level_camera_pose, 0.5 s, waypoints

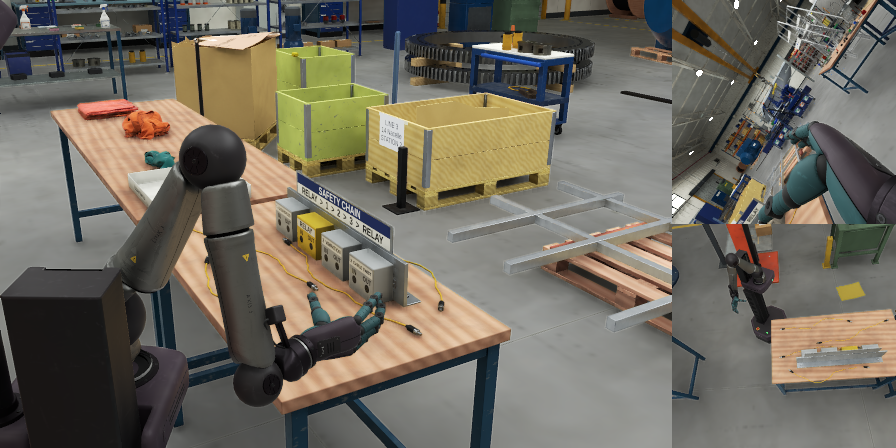R 14 581 1114, 12 -13 98, 99 -2 -12, 96, tips 15 -12 123, 21 106 124, 4 106 125, -13 107 122, -28 104 102. Base. Camera 915, 0 37 93, 100 0 0
R503645529512487598599498488096t500500500i500500500m500500500r500500500l500500500 B500500500

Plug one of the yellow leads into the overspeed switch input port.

B612621363
